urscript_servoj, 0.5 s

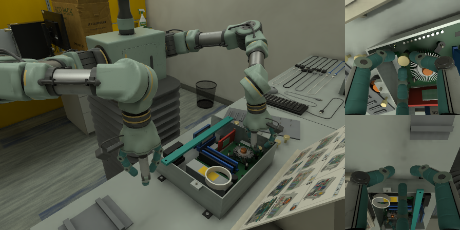R joints 115 51 -109 100 -109 106 42, 491 -303 187, 0 0 -100, -87 49 0, 32, tips 0 -24 147, 21 12 147, -21 12 147. L joints 104 20 -118 87 -112 84 -38, 586 134 74, 17 13 -98, 20 -98 -10, 30, tips 0 23 146, 20 -12 147, -20 -11 147. Torso joints 310. Base. Camera 833 -525 587, -62 59 -51, 70 72 -2
servoj([2.0108, 0.8921, -1.9088, 1.7514, -1.8949, 1.8546, 0.7307]) # right
rq_move(197) # right
set_thumb([0.000, -0.024, 0.147]) # right
set_index([0.021, 0.012, 0.147]) # right
set_middle([-0.021, 0.012, 0.147]) # right
servoj([1.8169, 0.3507, -2.0591, 1.5139, -1.9548, 1.4580, -0.6653]) # left
rq_move(201) # left
set_thumb([0.000, 0.023, 0.146]) # left
set_index([0.020, -0.012, 0.147]) # left
set_middle([-0.020, -0.011, 0.147]) # left
set_torso([0.310])
set_base([0.000, 0.000, 0.0000])

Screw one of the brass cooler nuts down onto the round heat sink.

servoj([2.0103, 0.8927, -1.9086, 1.7530, -1.8953, 1.8539, 0.7320]) # right
servoj([1.7176, 0.3895, -1.8882, 1.5132, -2.1253, 1.6218, 0.5703]) # left
rq_move(200) # left
set_thumb([0.000, 0.022, 0.146]) # left
set_index([0.021, -0.012, 0.147]) # left
set_middle([-0.019, -0.011, 0.147]) # left
set_base([0.000, 0.000, -0.0001])
